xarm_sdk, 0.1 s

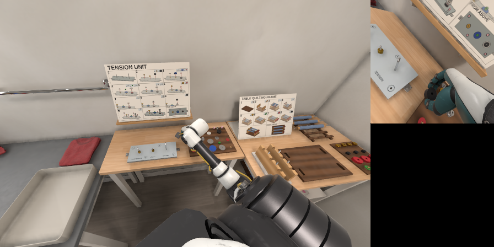R 468 -369 880, 0 0 -100, 98 -21 0, 27, tips 15 25 124, 24 66 125, 6 68 125, -10 41 58, -21 40 53. Base. Head -37 41. Camera 68 -56 1483, 59 -45 -67, -60 -80 1
arm.set_servo_cartesian([467.7, -368.9, 880.0, 179.9, -0.1, 78.1])
arm.set_gripper_position(238)
arm.move_thumb(15.1, 24.9, 124.1)
arm.move_index(23.6, 65.6, 125.2)
arm.move_middle(5.8, 67.9, 124.8)
arm.move_ring(-9.9, 40.7, 58.5)
arm.move_little(-21.4, 40.0, 53.0)
base.move(0.0, 0.0, 0.0)
head.move(-36.8, 41.2)

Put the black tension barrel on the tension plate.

arm.set_servo_cartesian([490.0, -322.2, 895.5, 179.9, -0.1, 81.6])
arm.set_gripper_position(107)
arm.move_thumb(15.9, 34.9, 122.1)
arm.move_index(22.7, 61.4, 123.2)
arm.move_middle(5.8, 63.6, 123.3)
arm.move_ring(-10.0, 41.1, 57.1)
arm.move_little(-20.9, 39.7, 52.9)
base.move(0.1, 0.2, 0.0)
